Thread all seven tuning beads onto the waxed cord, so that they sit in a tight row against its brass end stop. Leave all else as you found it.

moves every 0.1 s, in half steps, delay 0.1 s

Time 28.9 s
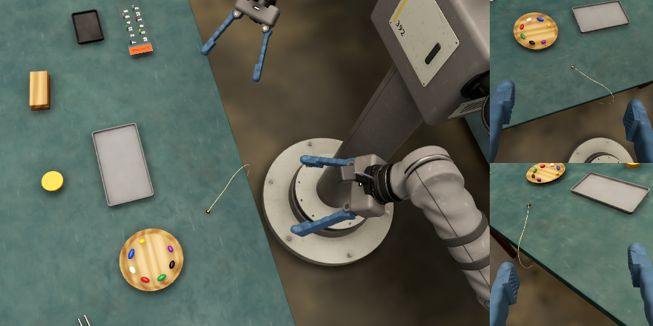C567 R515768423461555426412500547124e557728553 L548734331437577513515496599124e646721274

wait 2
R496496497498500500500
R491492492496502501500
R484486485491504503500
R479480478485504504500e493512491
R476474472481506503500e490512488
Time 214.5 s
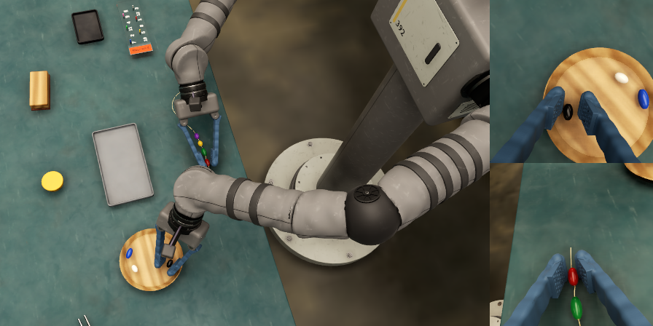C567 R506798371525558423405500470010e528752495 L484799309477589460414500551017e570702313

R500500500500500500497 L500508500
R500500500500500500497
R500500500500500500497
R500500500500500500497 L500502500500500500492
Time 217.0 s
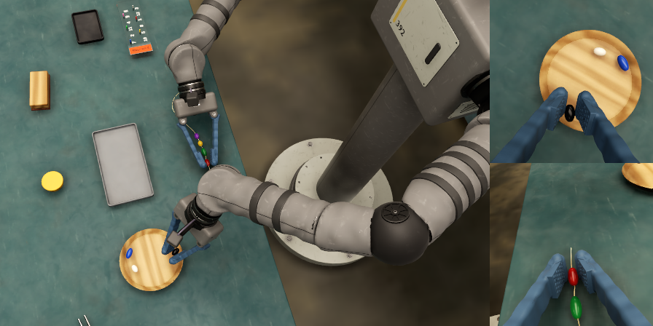C567 R506798371527549417405500470010e531756497 L487792316461588472440498580010e579694302

L519486535502548502500
L518488537501550504500
R500500500500500500497 L518488537501550504500
R500500500500500500497 L520492538501550504500
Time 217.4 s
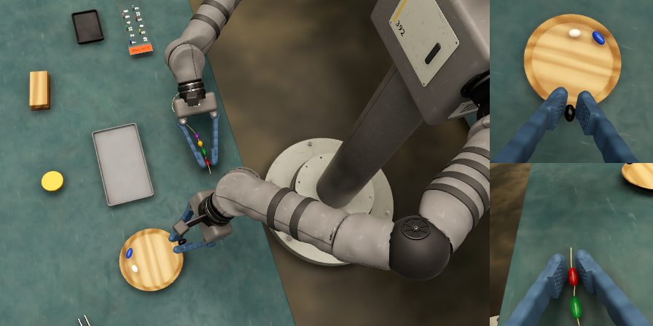C567 R506798371526549417405500470010e531756497 L491789322453587485465497594010e586693296

R500500500500500500497 L520492538502548502500
R500500500500500500497 L520494538502548502500
R500500500500500500497 L520494538502548502500e528494480
R500500500500500500497 L520496538502550502500e525496482
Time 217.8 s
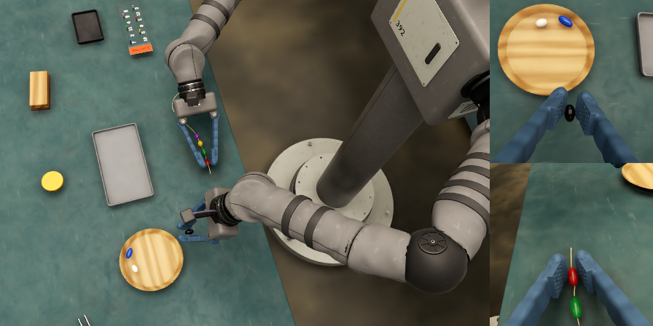C567 R506798371527549417405500470010e531756497 L494788328449586499492496600010e591692292

R500500500500500500497 L520498538502550502500e528508480
R500500500500500500497 L520498538501550504500e528518478
R500500500500500500497 L522500538501548504500e525518482
R500500500500500500497 L522500538501548504500
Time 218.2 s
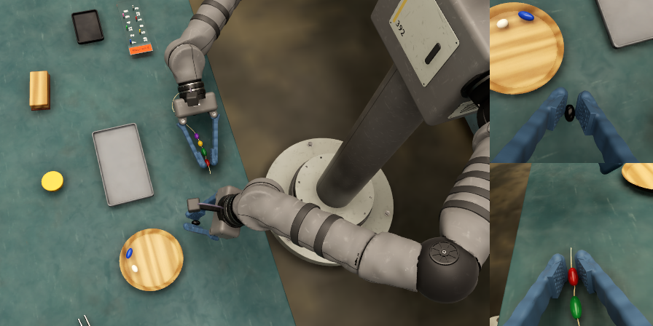C567 R506798371527549417405500470010e531756497 L497788333449585512518496598010e594693289

L522502540502548502500
R500500500502500500497 L520502538502550502500
R500500500502500500497 L520504538502550502500
R500500500500500500497 L522506538502550502500
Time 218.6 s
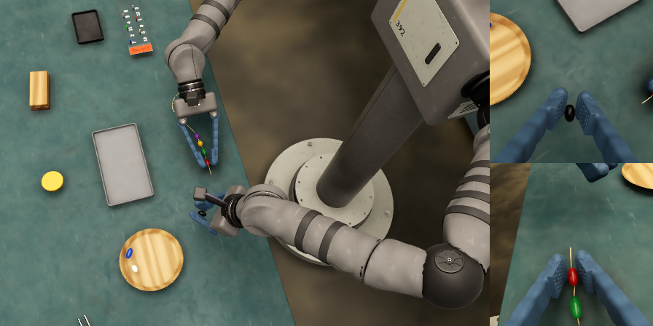C567 R506798371526549417405500470010e531756497 L501788341454584528548496588010e597696287

R500500500500500500497 L522508538502550502500
L522508538501550504500
L522508538501550504500
L521510536501548504500
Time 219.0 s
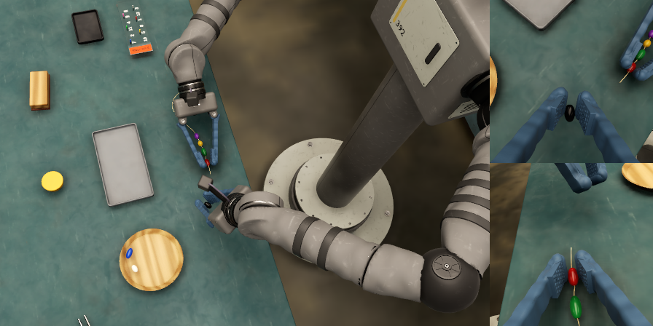C567 R506798371526549417405500470010e531756497 L504789346461584539568497573010e597699286

L521512536502548502500
L521516536502550502500
L519518535501550504500
L517520533501550504500
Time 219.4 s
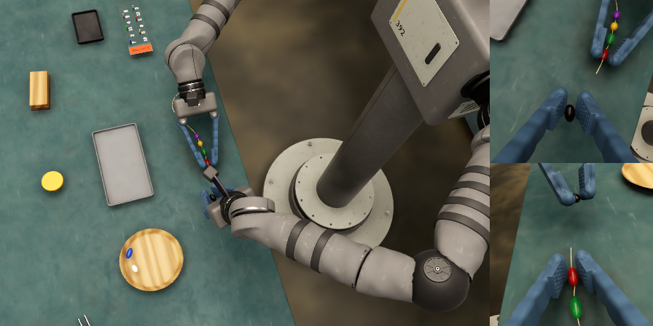C567 R506798371526549417405500470010e531756497 L508792353474583550587498548010e595706288

L515524533501550504500
L512526526502544502500
L511528522502534502500
R500500500500500500497 L506524515500522502500
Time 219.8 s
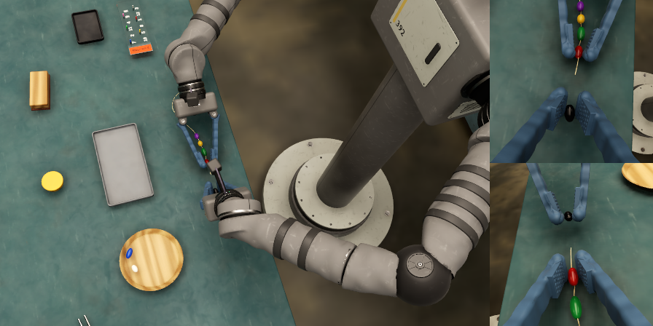C567 R506798371526549417405500470010e531756497 L510796357486582556597499525010e591711291

R500500500500500500497 L504518511500512500500
L501514506
R500500500500500500497 L500516502
L500516500
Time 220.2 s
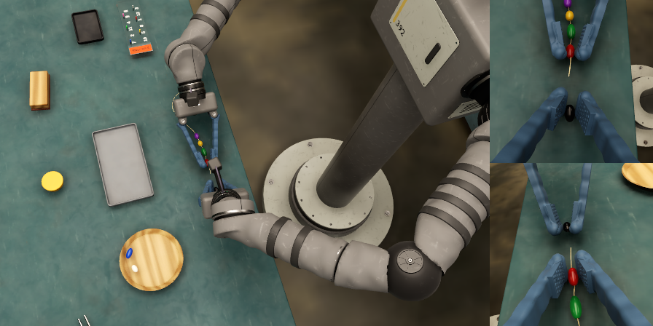C567 R506798371526549417405500470010e531756497 L511799359489582557598499519010e589713293

L500512500
R500500500500500500497 L500508500500500502509
hold
R500500500500500500497
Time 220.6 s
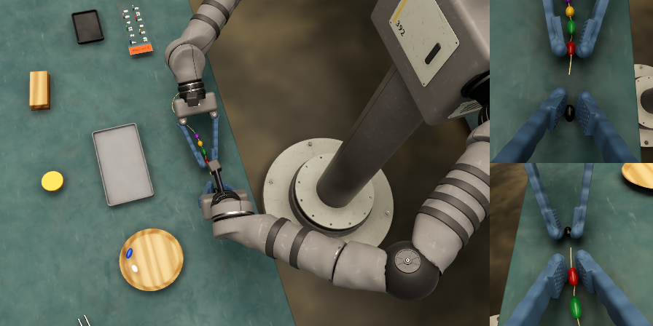C567 R506798371526550417405500470010e531756497 L511801359489582556598500519010e589714293

hold
R500500500500500500497
R500500500500500500497
R500500500500500500497
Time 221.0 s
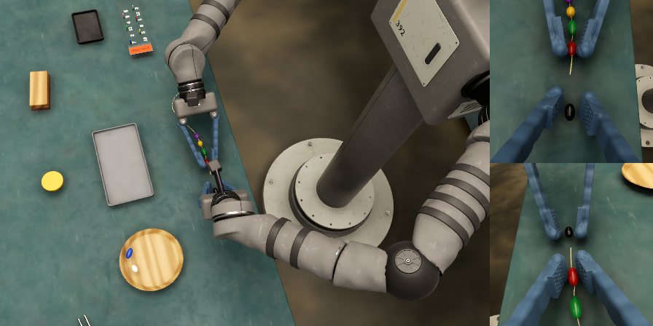C567 R506798371526550417405500470010e531756497 L510800359489582556598500519019e589714293

R500500500500500500497
R500500500500500500497 L502502500
R500500500500500500497 L502498500
R500500500500500500497
